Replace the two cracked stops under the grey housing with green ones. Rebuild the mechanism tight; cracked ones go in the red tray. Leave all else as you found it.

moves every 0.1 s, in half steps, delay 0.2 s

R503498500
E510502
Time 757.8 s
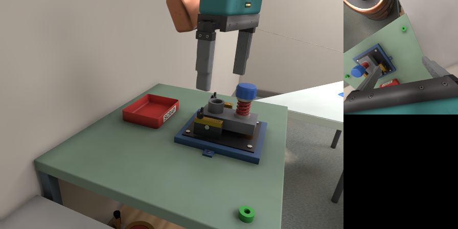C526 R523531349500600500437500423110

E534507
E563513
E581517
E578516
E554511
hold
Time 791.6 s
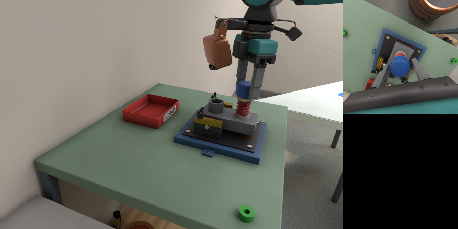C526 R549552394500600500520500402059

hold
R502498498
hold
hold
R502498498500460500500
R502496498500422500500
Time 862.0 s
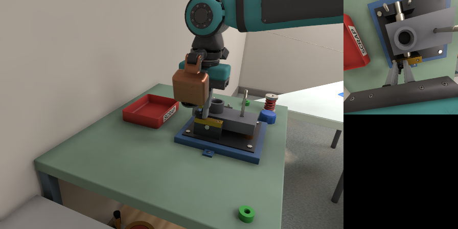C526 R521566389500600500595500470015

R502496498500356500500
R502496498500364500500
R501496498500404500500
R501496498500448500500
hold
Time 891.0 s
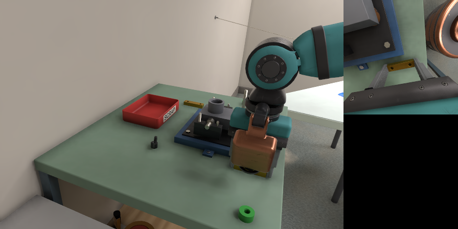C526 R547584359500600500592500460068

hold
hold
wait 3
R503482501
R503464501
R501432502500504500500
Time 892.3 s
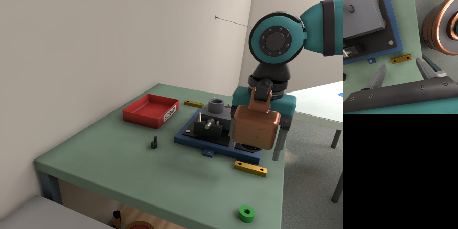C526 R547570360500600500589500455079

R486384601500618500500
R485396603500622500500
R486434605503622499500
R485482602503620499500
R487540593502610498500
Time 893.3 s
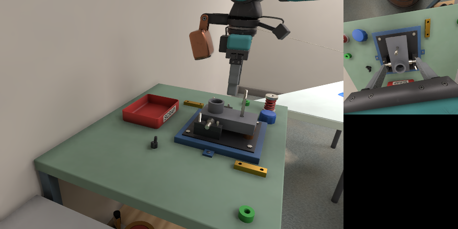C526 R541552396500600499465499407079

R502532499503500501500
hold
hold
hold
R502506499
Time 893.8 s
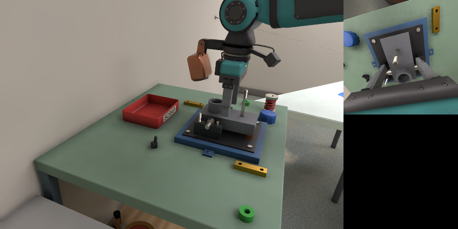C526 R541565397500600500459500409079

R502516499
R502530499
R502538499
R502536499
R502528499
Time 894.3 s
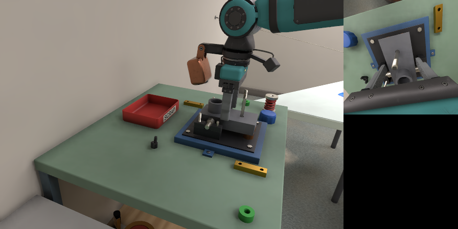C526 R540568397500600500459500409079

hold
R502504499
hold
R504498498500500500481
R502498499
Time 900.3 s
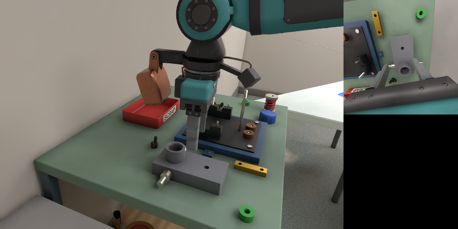C526 R517562358501600500481500402045

R571496554502392496500
R569496553503392496500
R570498554504392495500
R570496556503392495500
R570498556504392495500
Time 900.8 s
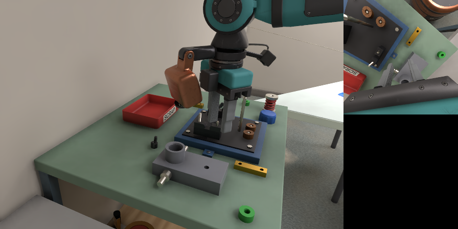C526 R531561369503600502554500416040

R569498556503392497500
R569500555504394499500
R564508551504396500500
R555530544504410499500
R543554534504430499500
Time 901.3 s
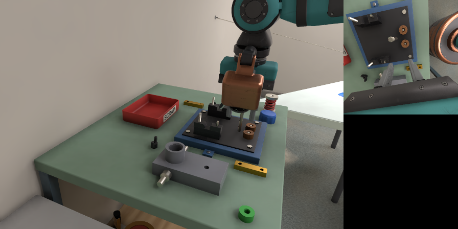C526 R544561380502600506596500472040

R526562522504456498500
R515550510
R506528501
R502512498500500500500
hold
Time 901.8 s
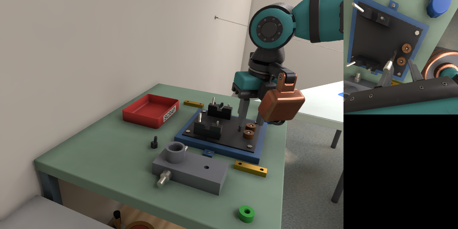C526 R552571387498600509598500519040

hold
R502510500
R502522498
R502530498
R500528498
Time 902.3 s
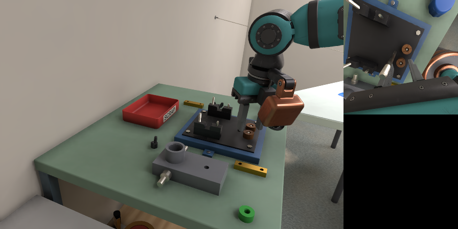C526 R552574387499600509598500519040

R502518498
hold
hold
R500498498500500500472
hold
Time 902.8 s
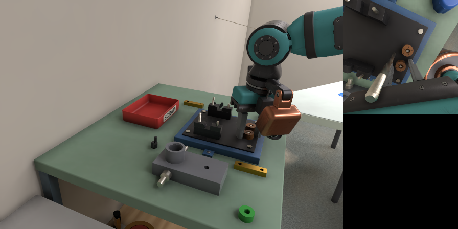C526 R552578386499600509598500519040

R500498500
hold
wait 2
R502484498
R502466498
R502436498
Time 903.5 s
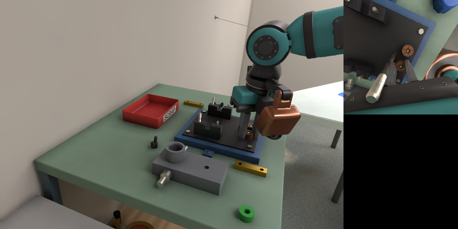C526 R552578386499600508598500519024

R502414498
R502400500
R502394500
R502392500
R500392500
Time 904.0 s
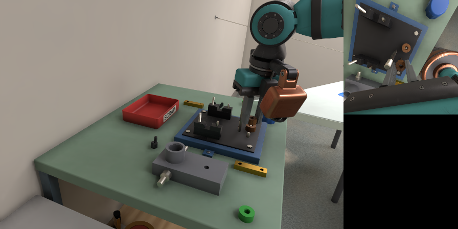C526 R552564386499600509598500519024

R491398504500506500500
R475408511500514500500
R441436530500532500500
R407462547500548500500
R379488564500564500500
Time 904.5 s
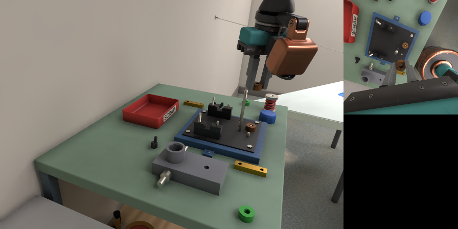C526 R550543388499600508599500515024

R365504570500570500500
R361530573502574502500
R359560572502576502500
R360594572502576501500
R359614572501576502500
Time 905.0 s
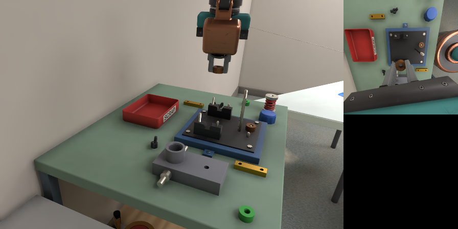C526 R525542401503600508595499469024

R359624572501574502500
R366620569501572502500
R389598558501558502500
R419570542501544501500
R456534524502524501500
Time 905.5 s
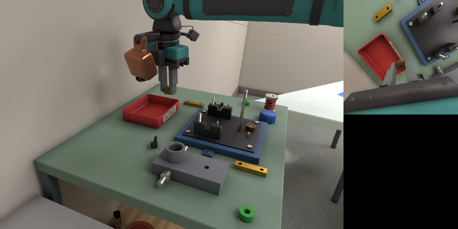C526 R498563414507600506569500428024

R481512509
hold
hold
hold
hold
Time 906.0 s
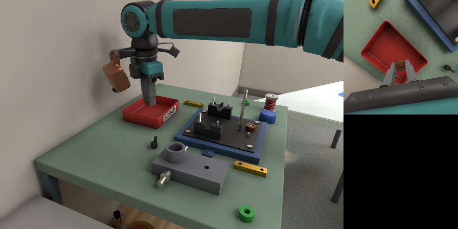C526 R487572420508600505553500415024

hold
R498510499
R494526498
R494544498
R498550499
R501544498
R503530499499500502500
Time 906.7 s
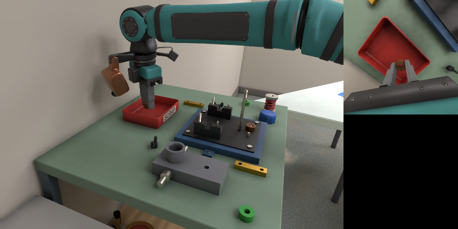C526 R486576420508600505554500416024

R503514499
hold
R503498499
hold
hold
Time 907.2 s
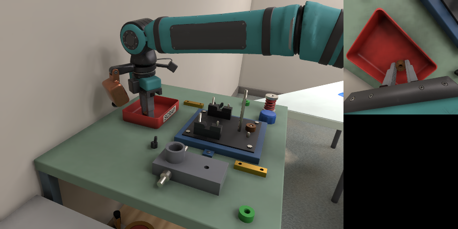C526 R486583420507600505554500416024

R503498499500500500516
hold
hold
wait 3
R502480501
R503458499500504500500
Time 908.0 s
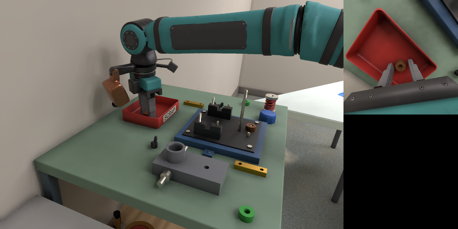C526 R486583419507600505554500416040

R515422495500518500500
R532396490500538500500
R561376480500570500500
R583368471500600500500
R598366466500620500500
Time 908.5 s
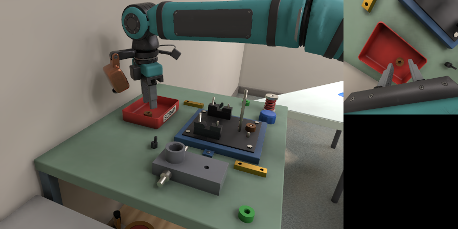C526 R488571419508600504542500409040

R605368465500628500500
R606386465500632500500
R606408464500632500500
R604444464500632500500
R603470465500632500500
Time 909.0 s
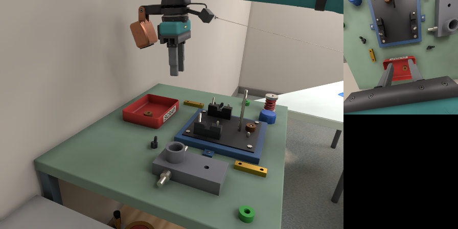C526 R511543411507600496449500414040

R603490465500632500500
R602496465498632499500
R602498466498630499500
R603498466500630500500
R601500466500630500500
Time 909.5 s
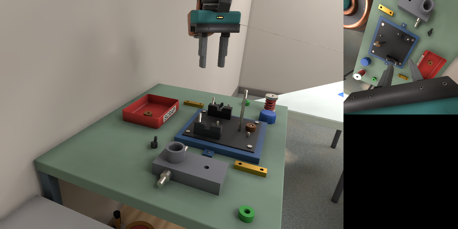C526 R530539405501600492402500483040

R601508467500630500500
R595538469499622498500
R583570474499608498500
R559598481500576497500
R535612489500544500500
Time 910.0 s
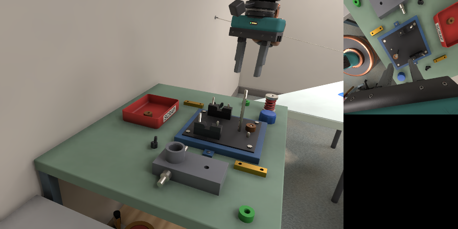C526 R550543398494600494427500568040

R515616493500518500500
R506610499500506500500
R503586499
R503560499
R503532499
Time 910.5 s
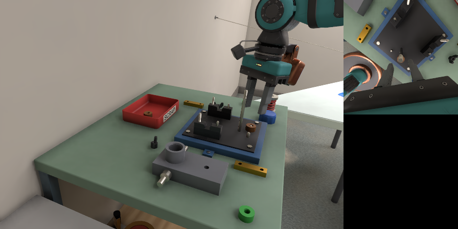C526 R556566396492600495449500586040

hold
hold
R501498498
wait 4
R499498497
hold
hold
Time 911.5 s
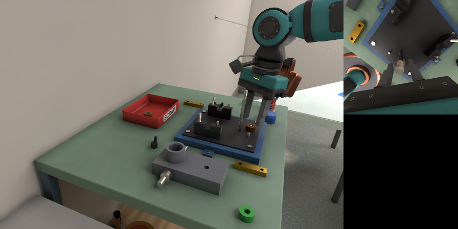C526 R556572396493600495449500586040

hold
R501510498
R501522498
R501530498
R503528499
R504518498
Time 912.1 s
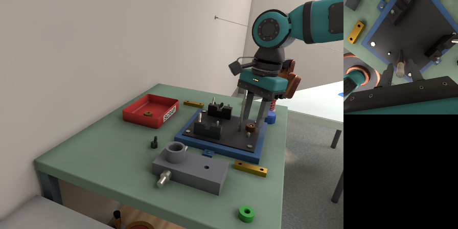C526 R556575396493600495448500586040

hold
hold
R501498498500500500472
hold
hold
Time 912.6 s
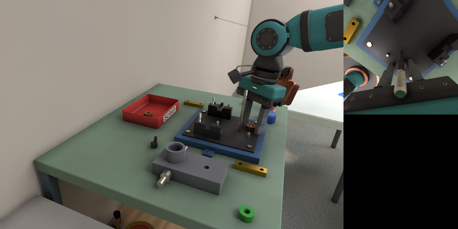C526 R556578396493600495448500586040

hold
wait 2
R500484500
R500468500
R501440498
R501420498
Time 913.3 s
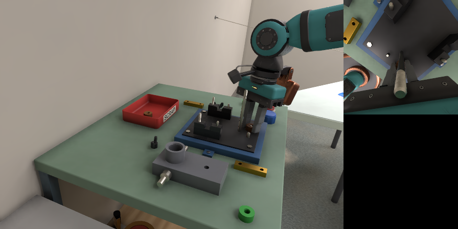C526 R556577396493600495448500586024

R501404498
R503398499
R503396499
R499396502
R480400509
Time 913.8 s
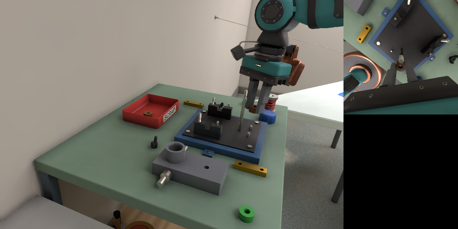C526 R556562396493600495449500586024

R459408522
R423432538
R394458555
R374484566
R366504571
